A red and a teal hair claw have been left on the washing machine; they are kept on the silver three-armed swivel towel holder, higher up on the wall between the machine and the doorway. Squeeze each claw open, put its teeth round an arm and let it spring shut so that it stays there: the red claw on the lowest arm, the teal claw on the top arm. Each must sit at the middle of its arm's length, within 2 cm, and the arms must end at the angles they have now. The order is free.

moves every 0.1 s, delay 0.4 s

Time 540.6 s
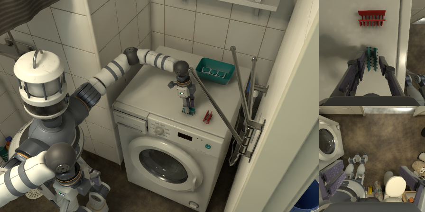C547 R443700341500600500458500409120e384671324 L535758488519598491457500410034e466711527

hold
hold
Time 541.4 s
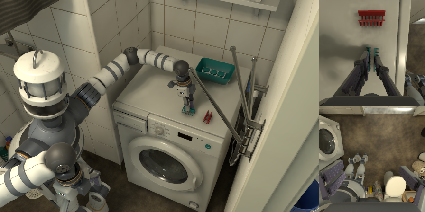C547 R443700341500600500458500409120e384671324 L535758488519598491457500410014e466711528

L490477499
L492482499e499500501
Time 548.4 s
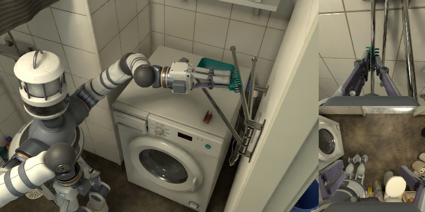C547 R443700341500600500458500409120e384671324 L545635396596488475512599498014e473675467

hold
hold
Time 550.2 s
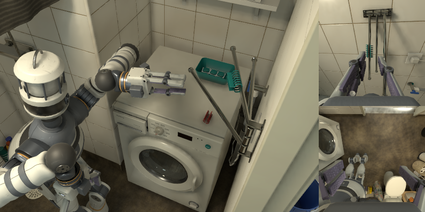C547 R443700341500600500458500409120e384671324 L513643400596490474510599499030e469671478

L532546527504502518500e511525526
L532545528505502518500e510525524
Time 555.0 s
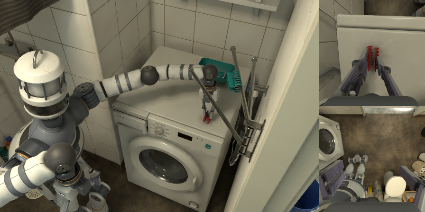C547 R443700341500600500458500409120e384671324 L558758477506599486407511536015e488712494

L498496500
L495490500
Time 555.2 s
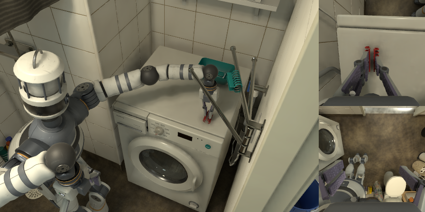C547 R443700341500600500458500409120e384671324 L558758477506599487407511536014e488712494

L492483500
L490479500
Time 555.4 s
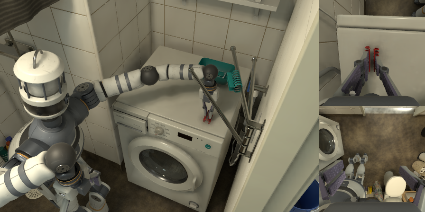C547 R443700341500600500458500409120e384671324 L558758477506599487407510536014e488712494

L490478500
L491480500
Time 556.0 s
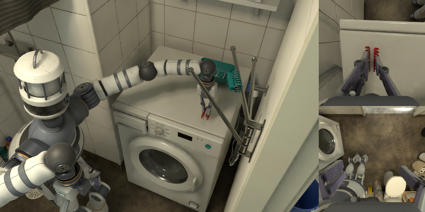C547 R443700341500600500458500409120e384671324 L554751477506599487408511536014e486709498

L498496491500499496500
L495491482500497492500
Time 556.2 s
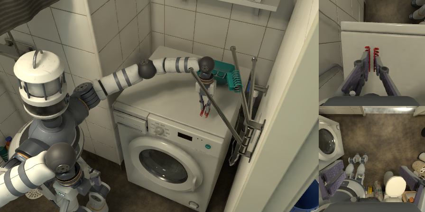C547 R443700341500600500458500409120e384671324 L553747477506599487408511536014e485708499

L489484470500496487500e489501525
L485479463499495484500
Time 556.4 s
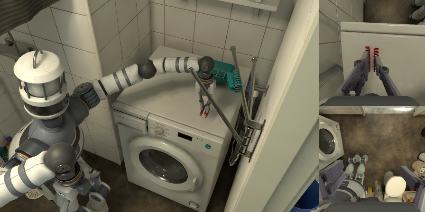C547 R443700341500600500458500409120e384671324 L553748477506599487407510536014e485708499

L483474459499494481500
L483470458498494481500
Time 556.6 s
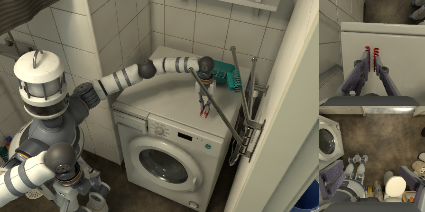C547 R443700341500600500458500409120e384671324 L553747476507599487407512536014e485708500

L482468458499494481500
L481467459499494481500
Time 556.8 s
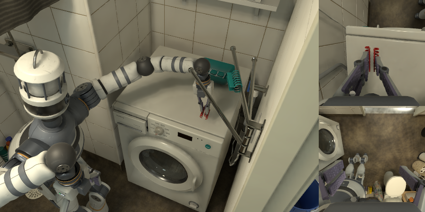C547 R443700341500600500458500409120e384671324 L551744471516598488408519533014e483707505

L480465461500494481500e501487491
L478463462499494482500e503484484
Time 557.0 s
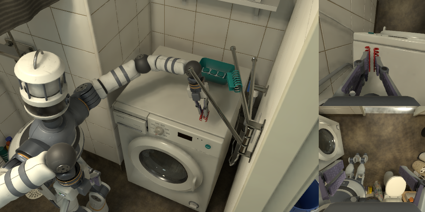C547 R443700341500600500458500409120e384672324 L548740463529595489410531530014e480707509

L478460463499494482500e503480479
L478461463500494482500e503477474
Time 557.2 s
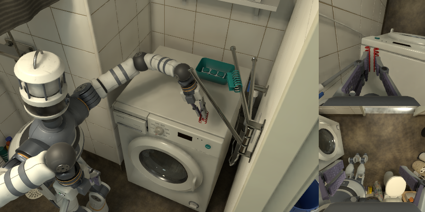C547 R443700341500600500458500409120e384672324 L544733455542590490414543526014e479705510

L480458464500494481500
L481457464500494481500
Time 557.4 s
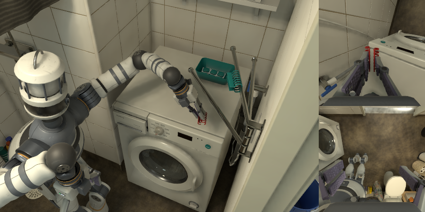C547 R443700341500600500458500409120e384671324 L540727447554583492419555522014e479702508

L487461465500494481500
L492460465500494480500
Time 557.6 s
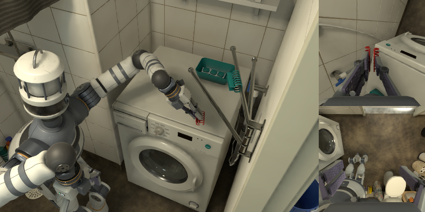C547 R443700341500600500458500409120e384671324 L536719440565576494426564518014e480698505

L497460466500494480500e496480459
L498461466500494480500e495484458
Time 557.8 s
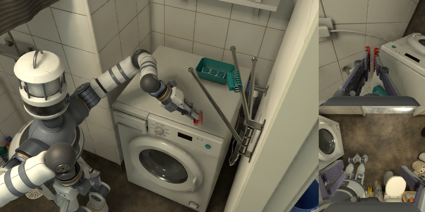C547 R443700341500600500458500409120e384671324 L532710433574567497434574515014e480693499

L498462466500494480500
L497461466500494480500
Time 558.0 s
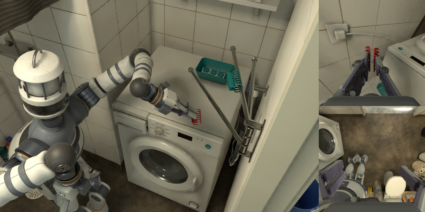C547 R443700341500600500458500409120e384671324 L528703426582557500443581513014e480687491

L495459466500494480500
L492459467500495480500e484489458
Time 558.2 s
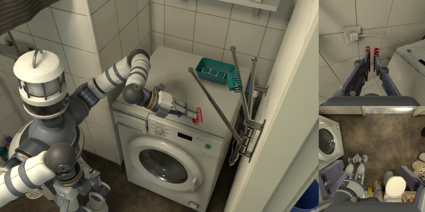C547 R443700341500600500458500409120e384671324 L528695419589546504454588511014e479683483

L490460467501495479500
L488461468501494479500
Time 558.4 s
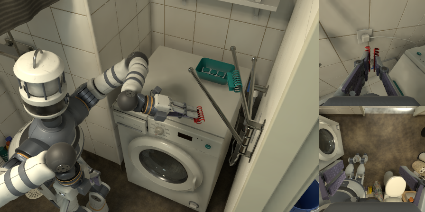C547 R443700341500600500458500409120e384671324 L527687413594534508465593509014e477680475

L487460468500494479500e471490457
L488462470500495481500
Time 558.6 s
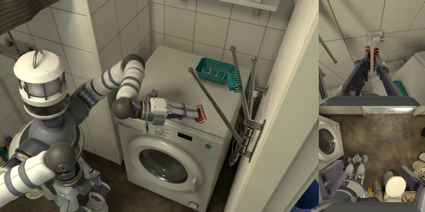C547 R443700341500600500458500409120e384671324 L526679406597521512478597507014e474676466

L493470477500496484500
L499480485501497488500
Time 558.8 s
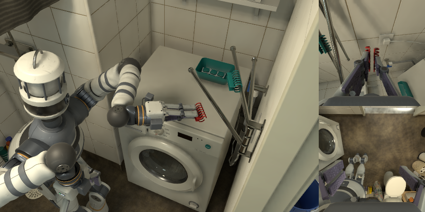C547 R443700341500600500458500409120e384671324 L524670398598505517494600507014e468674453

L502491493501498493500
L502497498
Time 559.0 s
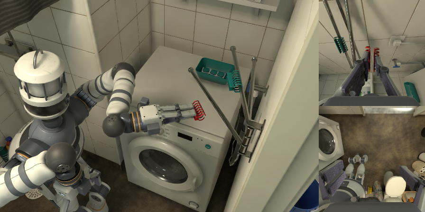C547 R443700341500600500458500409120e384671324 L521662391597491522507600507014e462672445

hold
hold
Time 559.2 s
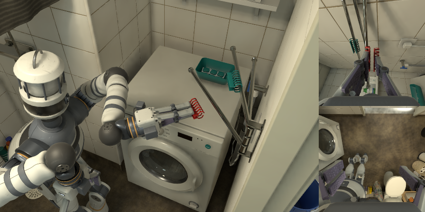C547 R443700341500600500458500409120e384671324 L519657388596484524515599507014e460673441

hold
hold
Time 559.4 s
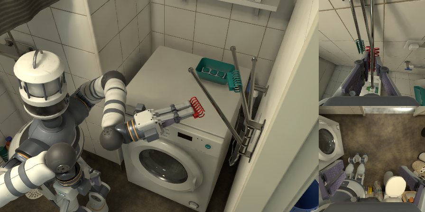C547 R443700341500600500458500409120e384671324 L520655386594478526521598508014e459674438

hold
L501501500
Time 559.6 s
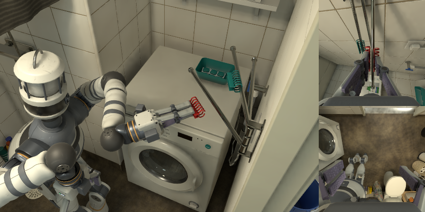C547 R443700341500600500458500409120e384671324 L520655386594477526521597508014e459674438

hold
L501500500
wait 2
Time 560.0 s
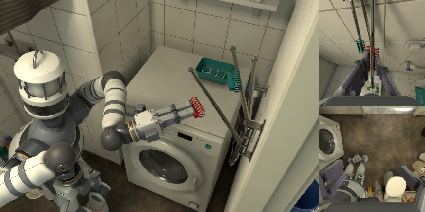C547 R443700341500600500458500409120e384671324 L520655386594478526521597508014e459674438

hold
L505499502
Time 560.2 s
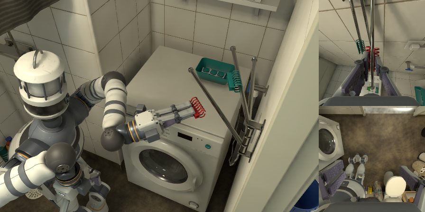C547 R443700341500600500458500409120e384671324 L520655386594478526521597508014e459674438

L510498504500501499500
L514497505
L513497505
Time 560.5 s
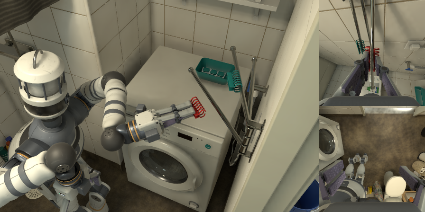C547 R443700341500600500458500409120e384671324 L520655386594478526521597508014e459674438

L511498504
L508498503
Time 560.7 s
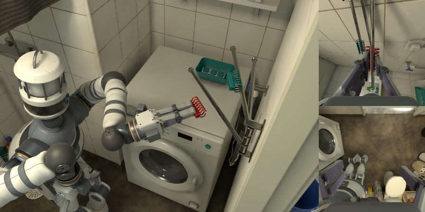C547 R443700341500600500458500409120e384671324 L521654386594478525521597508014e459674438

L507499502
L505499502
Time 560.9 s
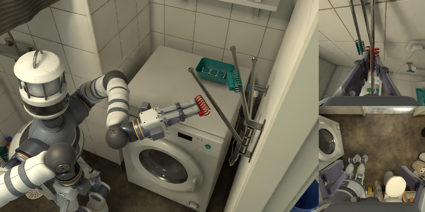C547 R443700341500600500458500409120e384671324 L524654387594477525522597508014e460674440

L504500501
L503500501
